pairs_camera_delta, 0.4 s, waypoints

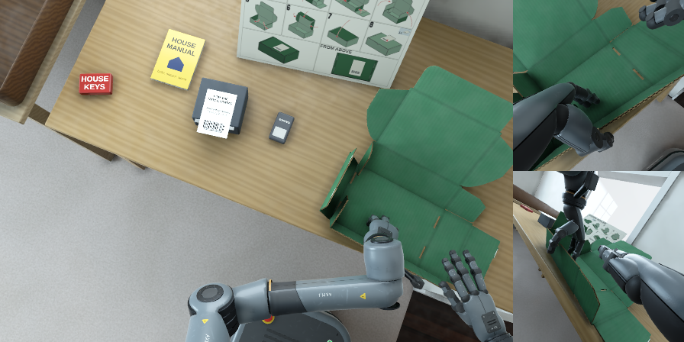R 454 281 1037, -26 -27 93, -21 -92 -33, 26, tips 58 103 74, 33 143 96, 6 149 107, -22 144 97. L 289 192 1069, -10 49 86, -45 75 -48, 66, tips 23 -27 124, 29 -106 123, 6 -114 123, -18 -107 121. Base. Camera 1888, 0 -16 -99

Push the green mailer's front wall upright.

R: position x=-2 y=-1 z=+1 rotation rx=+0.0 ry=-0.1 rz=-0.5 grip=+1 thumb thumb_x=+1 thumb_y=+0 thumb_z=+0 index index_x=+0 index_y=-1 index_z=+1 middle middle_x=+0 middle_y=+4 middle_z=-5 ring ring_x=+0 ring_y=+0 ring_z=+0 | L: position x=-16 y=+7 z=+8 rotation rx=-2.0 ry=-1.6 rz=-1.0 grip=-6 thumb thumb_x=+0 thumb_y=-4 thumb_z=+1 index index_x=+0 index_y=+0 index_z=+0 middle middle_x=+0 middle_y=+3 middle_z=+1 ring ring_x=+0 ring_y=+0 ring_z=+0 | base forward=+0 left=+0 turn_left=+0.0
